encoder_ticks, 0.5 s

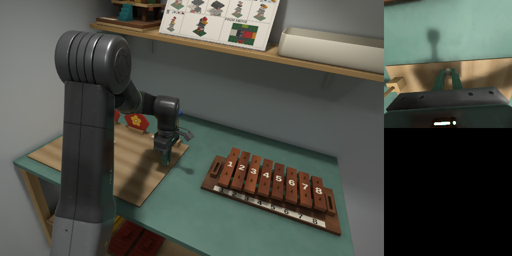R joints -15 31 87 0 61 104, 535 65 39, 0 0 -100, -100 -1 0, 16. Torso joints 264. Base. Camera -81 -255 606, 80 30 -51, 40 -91 9
1880,2404,3040,2051,2745,3232,16,264,0,0,2048

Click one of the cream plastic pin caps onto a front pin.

1973,2374,3021,2053,2794,2832,0,264,0,0,2048
